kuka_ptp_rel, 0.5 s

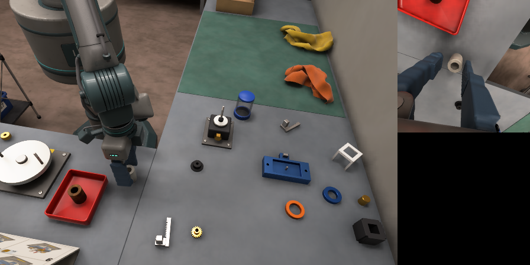R joints 3 57 84 0 39 -60, 662 -28 846, -1 0 -100, -84 55 1, 44. Torso joints 248. Camera 1029 -79 1390, -53 36 -77, 50 86 6

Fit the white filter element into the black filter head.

PTP_REL {A1 0.17, A2 1.04, A3 -0.90, A4 -0.13, A5 -0.21, A6 -0.08}
